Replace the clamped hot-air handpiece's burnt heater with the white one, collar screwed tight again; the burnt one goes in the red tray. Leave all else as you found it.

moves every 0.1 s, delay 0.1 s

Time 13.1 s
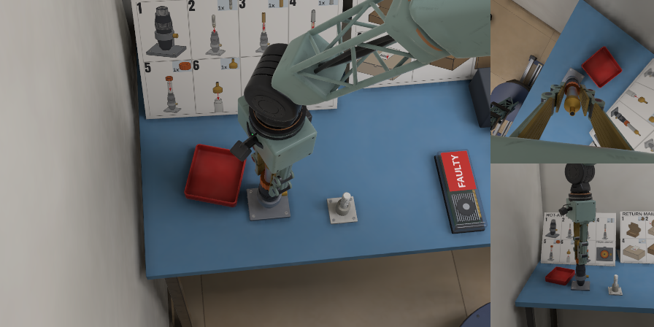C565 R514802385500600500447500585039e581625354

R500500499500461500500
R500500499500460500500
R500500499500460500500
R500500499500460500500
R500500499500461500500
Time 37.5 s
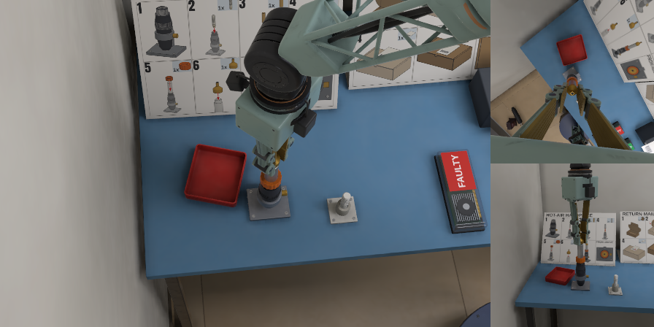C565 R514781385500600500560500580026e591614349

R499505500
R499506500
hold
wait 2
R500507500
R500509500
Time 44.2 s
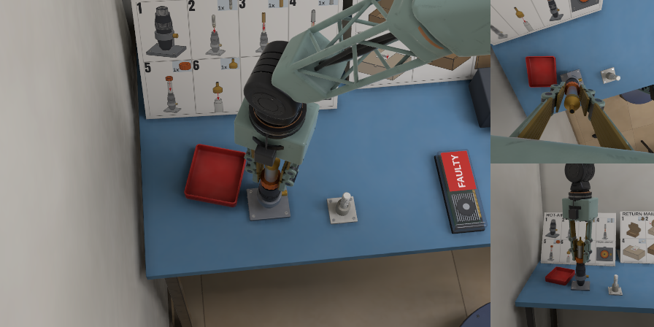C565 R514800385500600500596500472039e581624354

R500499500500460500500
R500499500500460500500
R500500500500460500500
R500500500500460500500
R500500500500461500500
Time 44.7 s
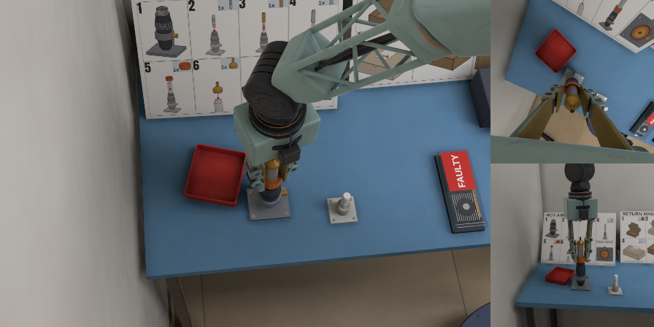C565 R514800385500600500588500548039e581624353

R500499500500463500500
R500498500500478500500
R500496500500493500500
hold
hold
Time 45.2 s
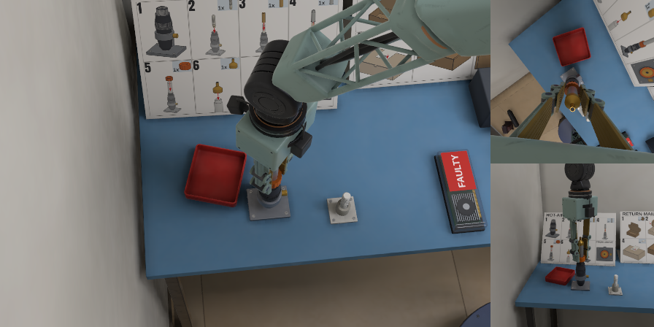C565 R514799385500600500560500580039e582623353

hold
R500492500
R500483500
R500473500
R499468500
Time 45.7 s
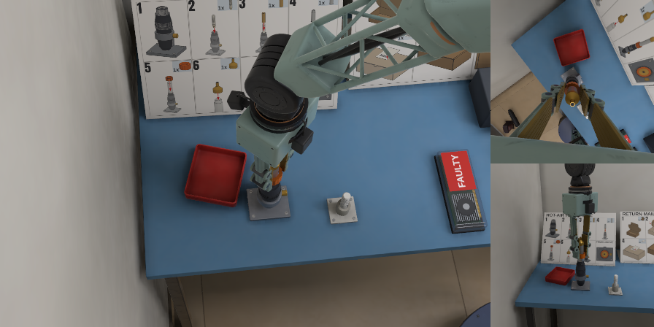C565 R514794385500600501560500580039e584621352

R500465500
R500464500
R500458500
R500450502
R501451510
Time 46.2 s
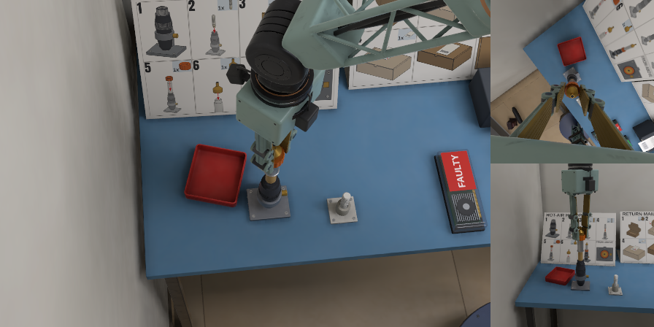C565 R514772385499600501560500580039e594611347

R502462521
R503485536
R504507547
R503524550501501499500
R503532544503502499500
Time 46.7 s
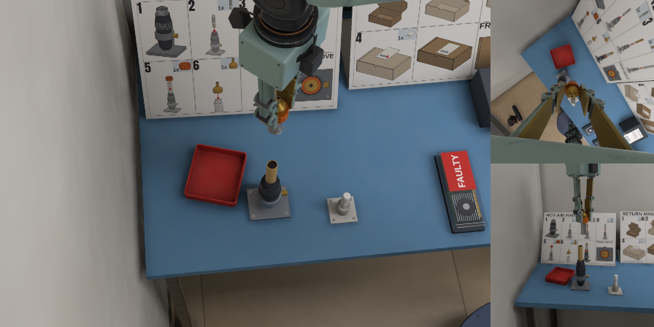C565 R515762402501600499560500580039e600609353

R503542532
R503550520504501500500
R501554510
R500555503
R500555499501499501500
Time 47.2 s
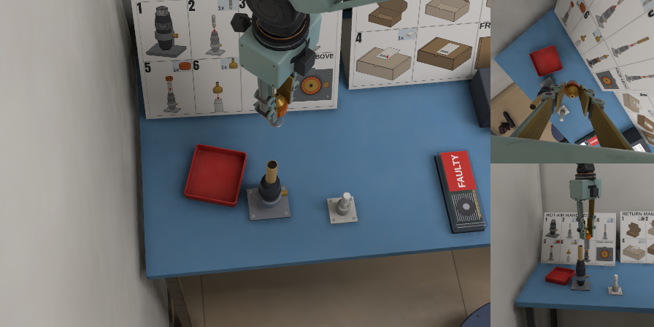C565 R516787415502600502562497579039e590622366

R500555499
R500551499
R500544499
R501531499
R500523500
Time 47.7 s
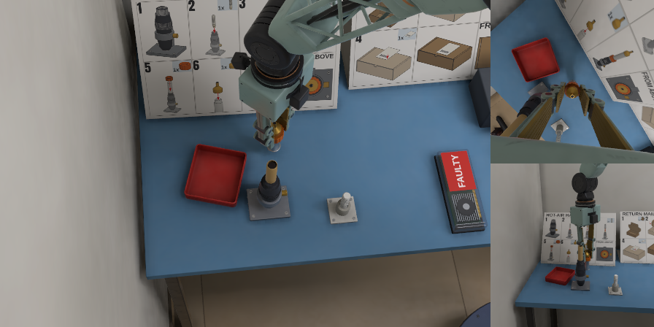C565 R516814415502600502561497579039e578637373

R501520500
R500523500
R500526499
R500527499
R500521500
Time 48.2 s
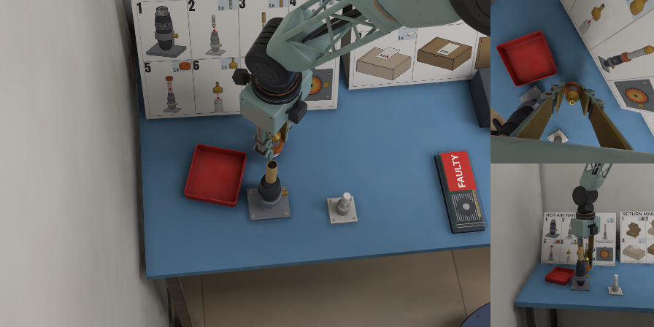C565 R516827415502600502561497579039e573645377

R500512500
R500505500
hold
hold
R500501500500499500520
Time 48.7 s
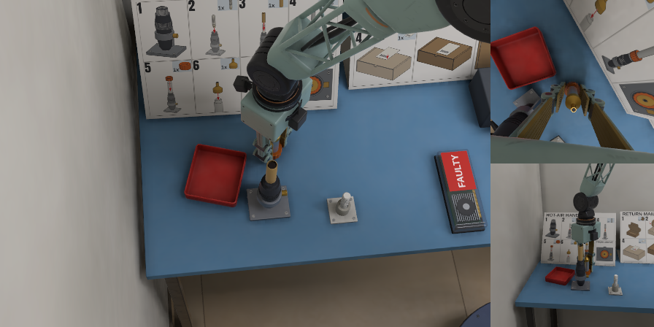C565 R516832415501600502561498579039e571649378

hold
hold
hold
hold
hold
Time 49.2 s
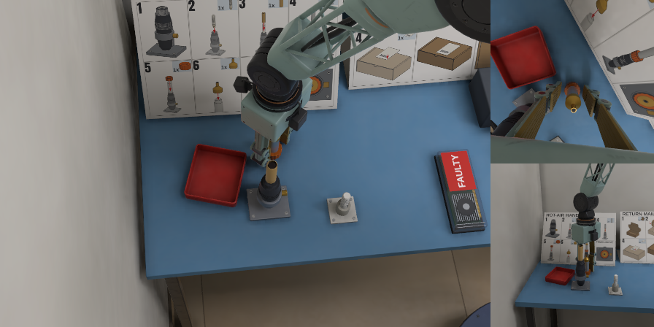C565 R517832415501600502561498580059e571649378

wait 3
R500492500
R500483500
R500468500
R500457500500501499500
R500448500
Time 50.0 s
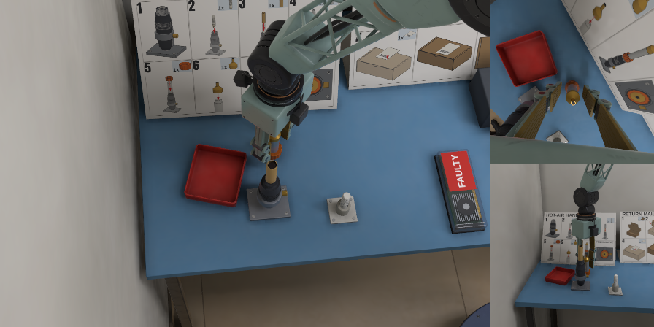C565 R516825415501600502561498580059e574644376

R500447499
R500447499499501499500
R500446497498502500500
R500449492497506500500
R499453485497511500485
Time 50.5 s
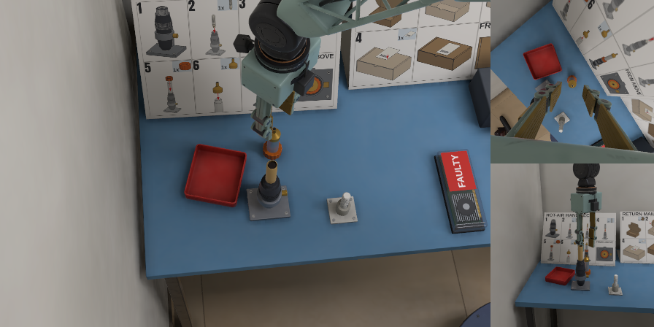C565 R516795414500600502562498578059e586626368

R498465480498516499500
R498477477499518499500
R497488476499518499500
R498493475499518499500
R498497477499519500500
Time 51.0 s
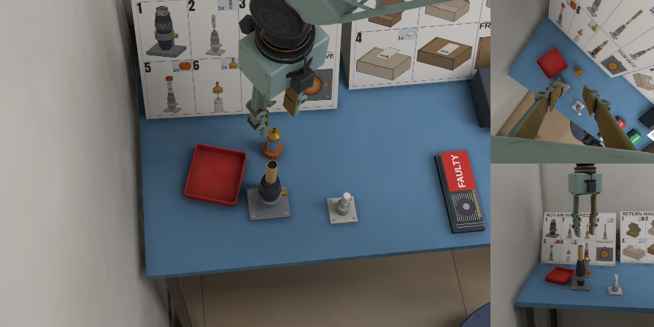C565 R516778403500600501582500557057e593616358

R497498477499519500500
R498499476499518500500
R498503477499518500500
R498509478499517500500
R498517480499515500500
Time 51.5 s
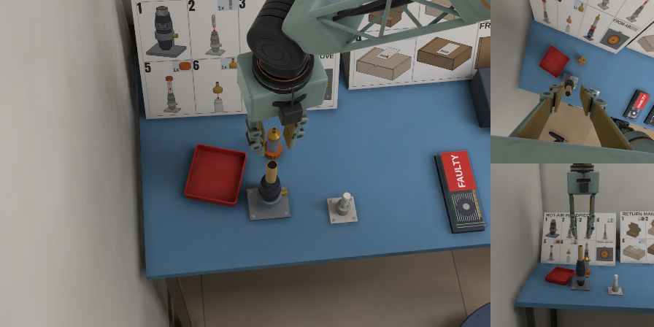C565 R514777390500600501597500524044e593613351

R499527487499509500500
R499532496
R500526501
R500516500500500500500
R500506500
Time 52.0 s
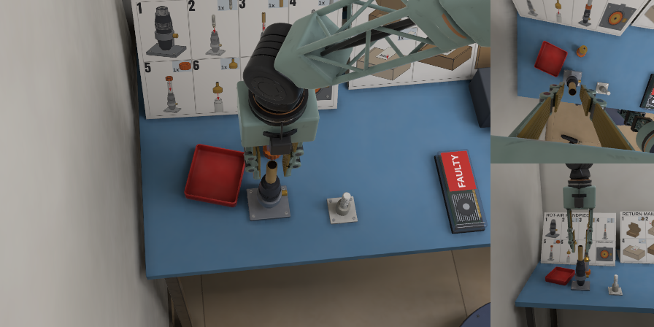C565 R514791385500600500600500509044e586619351

R500502500
hold
hold
R500500500500500500472
R500500500
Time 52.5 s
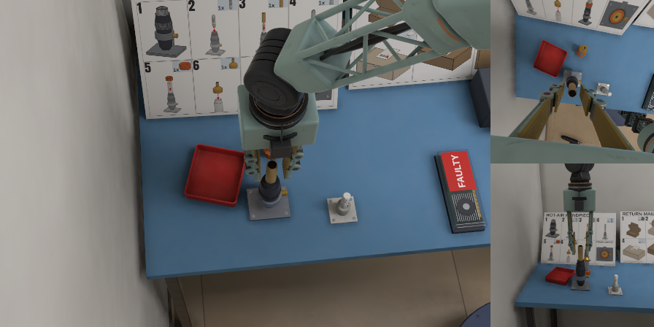C565 R514792385500600500600500509044e585620352

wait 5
R500500500500500500495
hold
hold
hold
hold
R500493500
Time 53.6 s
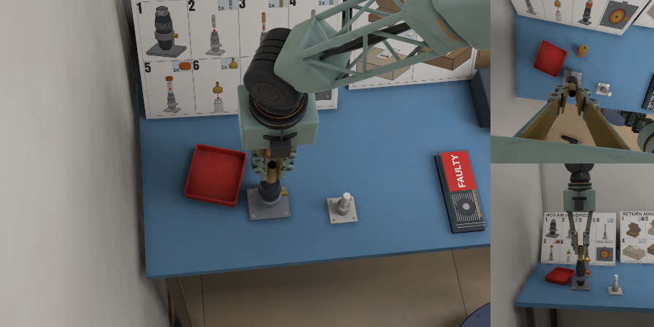C565 R514792385500600500600500509020e585620352

R500485500
R500471500
R500460500
R502452501
R505454505
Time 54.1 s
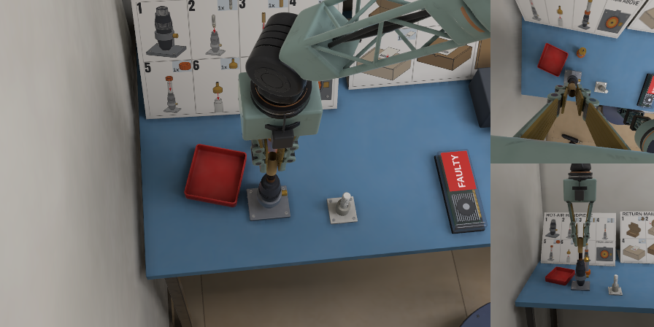C565 R514780385499600501600501509020e592614349

R517473517
R530494529
R536508535
R536513534
R534520532
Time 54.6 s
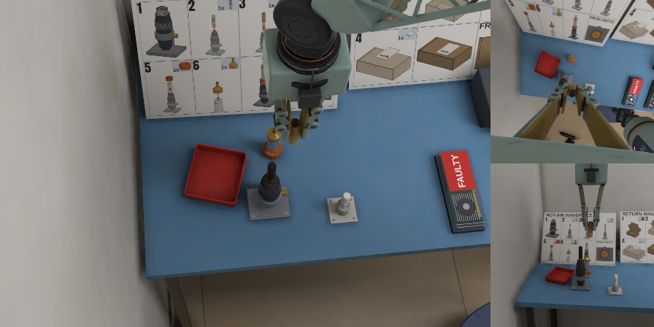C565 R525769396499600499600501509020e603607352

R530527529
R524536522
R516544515
R508549508
R503551503
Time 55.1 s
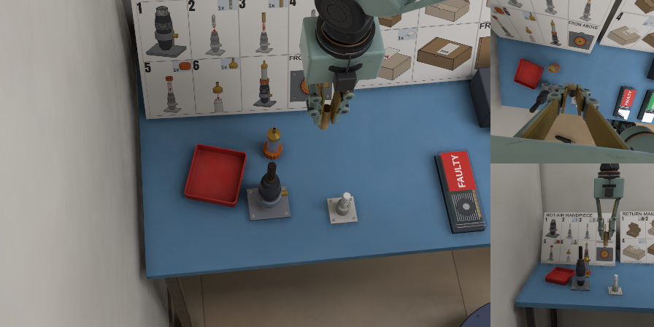C565 R540786410500600499600500509020e603612365

R501551500
R499551499
R499547499
R500541499
R501531499
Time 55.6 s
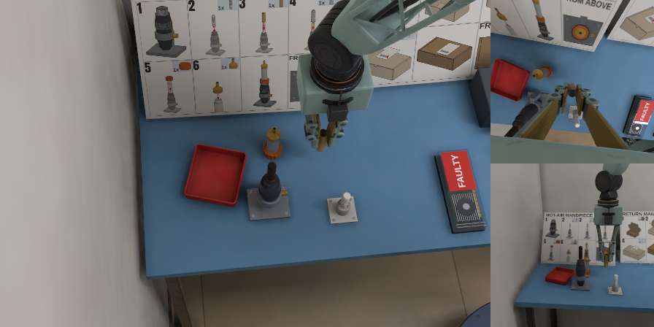C565 R540814411501600500600499509020e589628375

R500521499
R500513499
R500509499
R500505500
hold
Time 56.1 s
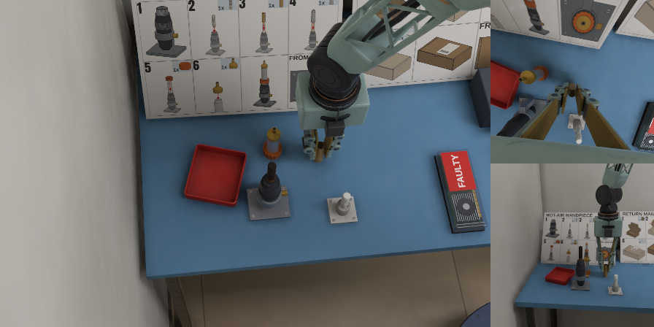C565 R541825410500600500600500509020e584635379

hold
hold
R500500500500500500524
hold
hold
hold
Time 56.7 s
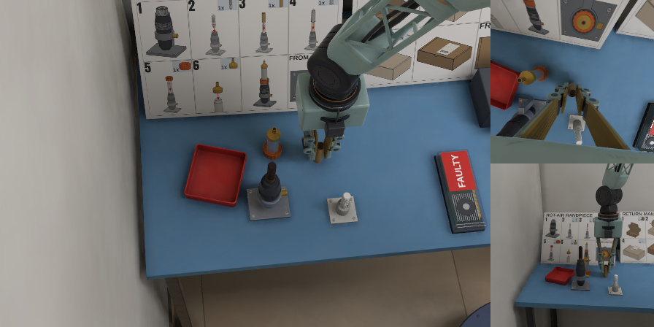C565 R541825410500600500600500509024e584635379

hold
hold
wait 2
R500493500
R500483500
R500468500
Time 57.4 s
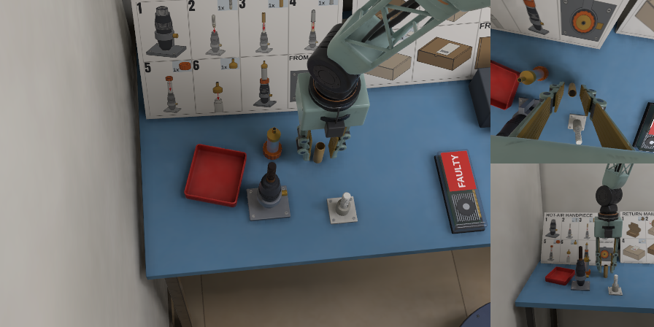C565 R541824410500600500600500509044e584635378

R499456500
R499449499
R498447498
R495447495
R490449490499500499496
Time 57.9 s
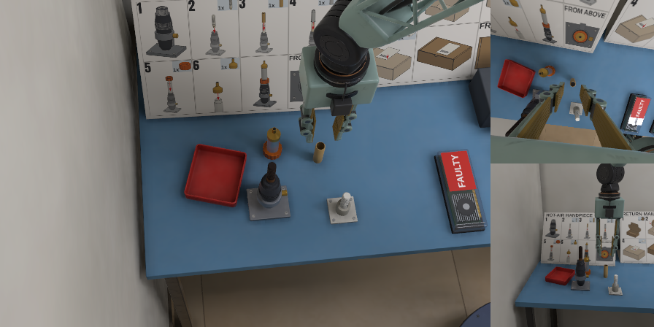C565 R540801410499600501600501509044e596619369

R481457482
R472466475
R465479468
R462491464
R461502463
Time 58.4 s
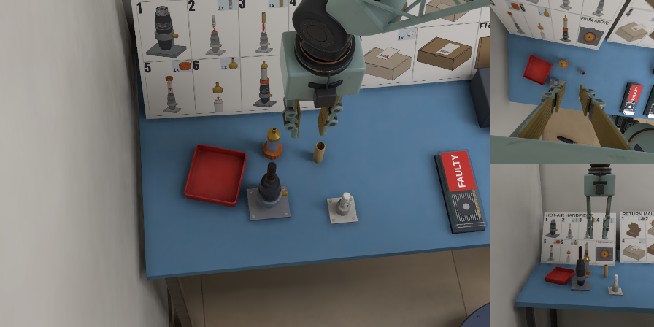C565 R529779399500600501600500509040e600610356

R464509465
R476521478
R490531491
R498527499
R500517499
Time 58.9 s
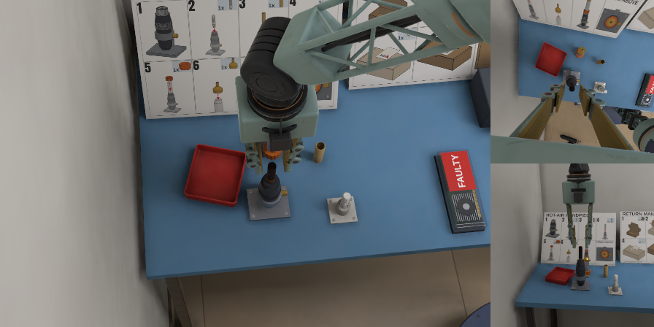C565 R514787385502600501600498509040e587617350

R500507500
hold
R501501500
hold
hold
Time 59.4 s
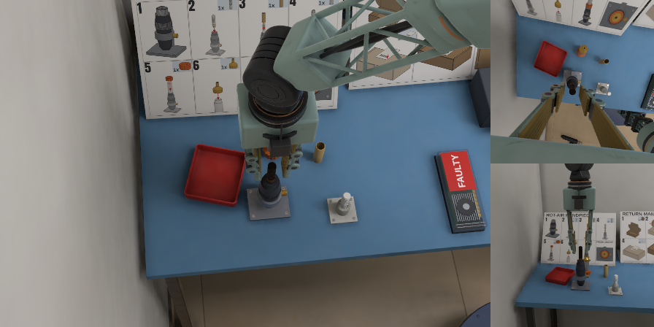C565 R514791385500600500600500509040e586619351

hold
R500500500500500500460
hold
hold
hold
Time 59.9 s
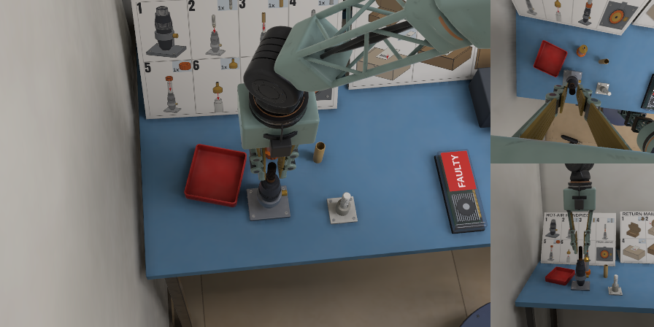C565 R514791385500600500600500509019e586619351

hold
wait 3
R500495500
R500489500
R499479500
R497477501502500500500
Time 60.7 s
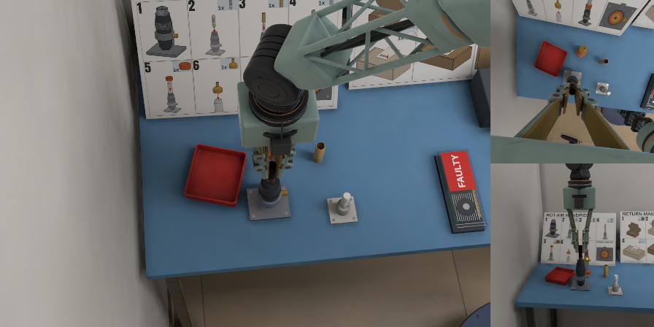C565 R514789385500600500600500509015e587618351

R490485504508500500500
R481496507515500501500
R475505507519500501500
R475508507521500502500
R475511507521500502500
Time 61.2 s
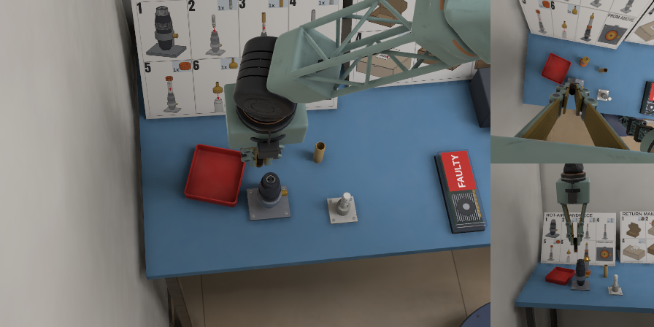C565 R507783387499599517600499509015e586617343

R476512506521500502500
R477514506521499503500
R479517506521499503500
R481520505521499503500
R482523504521499503500
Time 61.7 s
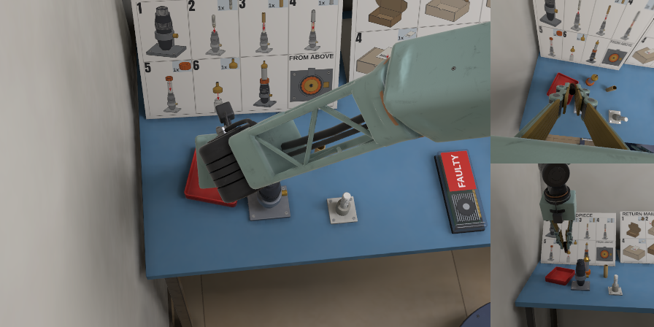C565 R495791391497587550600499508015e571626332

R485526503521499503500
R488530503520499502500
R491534502520499502500
R492536502520499503500
R493532500519499503500
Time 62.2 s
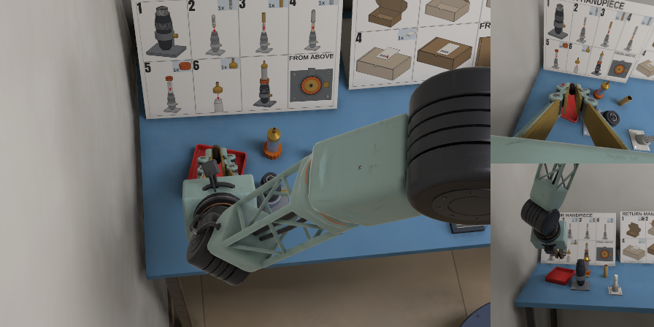C565 R488806394494565576600499508015e551649322

R495527500516499502500
R497519500511499501500
R498513500507499501500
hold
R500502499
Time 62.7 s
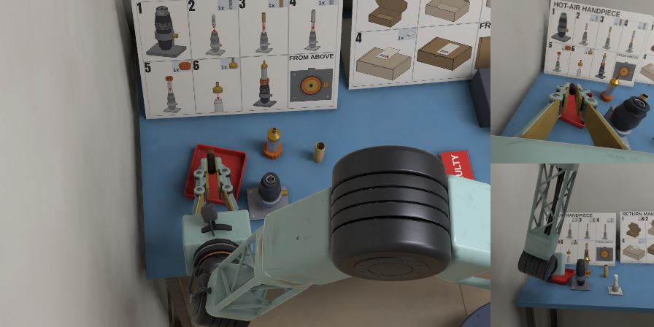C565 R485818394492544589600500509015e537672316

hold
hold
R500507500
R500514500
R500520500
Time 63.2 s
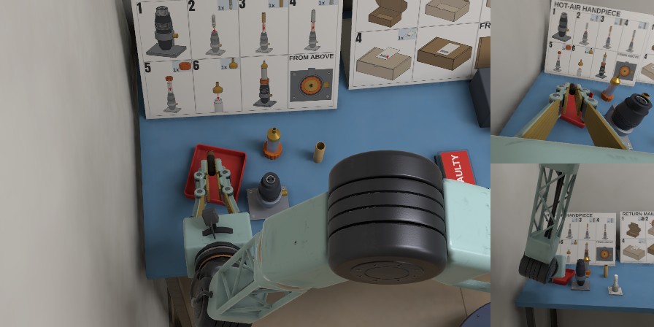C565 R485820394492544589600500509015e537673316

R500521500
R500516500
R500511500
hold
R500501500
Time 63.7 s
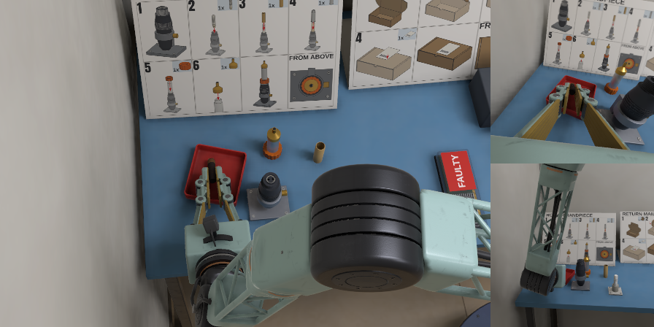C565 R485829394492543590600500509015e533681316

hold
hold
R500500500500500500517
hold
hold
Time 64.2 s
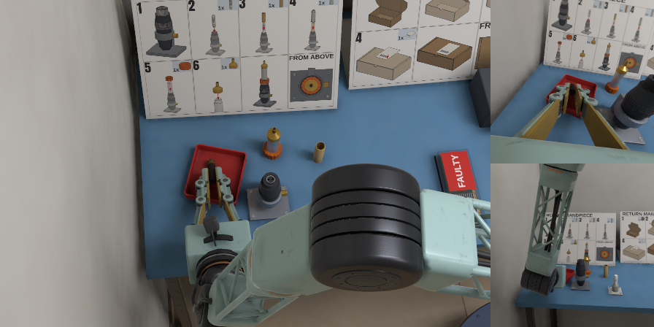C565 R485829394492544589600500509015e533681316

hold
hold
hold
hold
hold
R500493498498500499500
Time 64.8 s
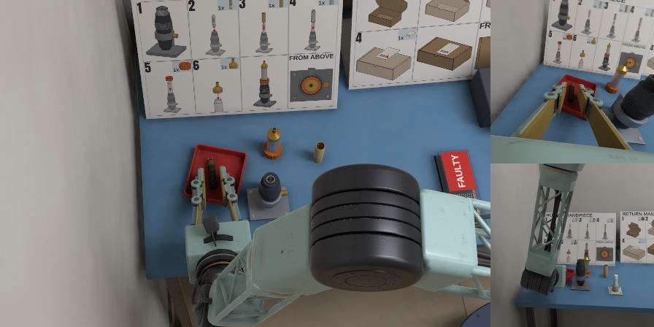C565 R485829394492544589600500509032e533681316

R501485496495500499500
R503473493490500499500
R505465492486500499508
R510461492484501499500
R516463494483501498500
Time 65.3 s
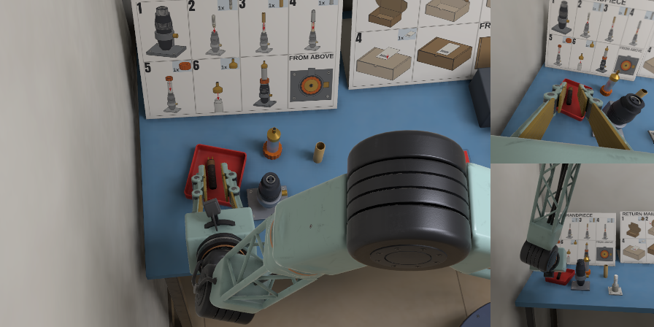C565 R487816391491557582599501510033e541664317

R522464496482501497500
R526464496481501498500
R531469496481501498500
R536476495480501497500
R541485495480501497500
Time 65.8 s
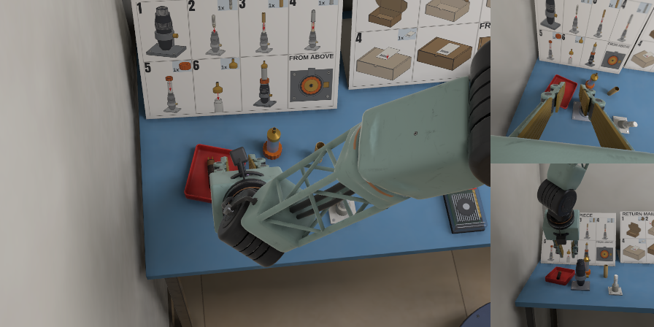C565 R501798388493579560599501510040e564632325

R546493495480501497500
R549499495480501497500
R550503495481501497500
R547504495482501497500
R544505495483501497500
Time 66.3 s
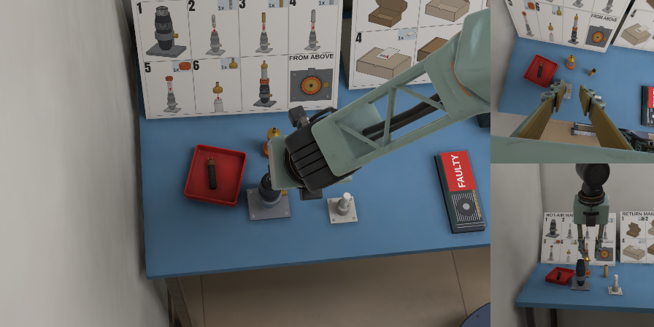C565 R526796384496595531599501510040e586615337

R542506495484501497500
R541512495484501497500
R540518496484500497500
R531531497487500498500
R519542498492501498500
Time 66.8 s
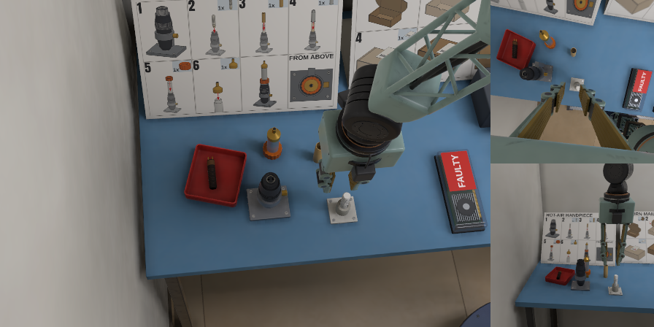C565 R548802382498600506600501510040e596611351

R508544499496501498500
R503537500498500499500
R501526500
R500517500
R501508499
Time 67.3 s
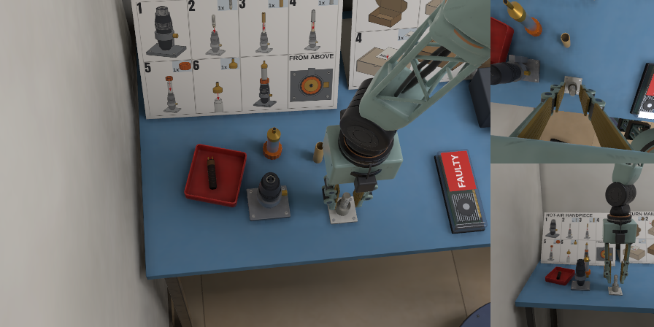C565 R551822381501600500600500509040e585625362

R500502500
hold
hold
hold
R500500500500500500460
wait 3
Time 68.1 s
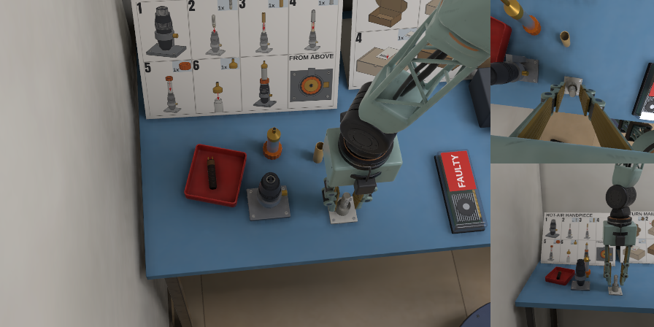C565 R552823381500600500600500509036e584626363

hold
hold
hold
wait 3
R500494500
R500485500
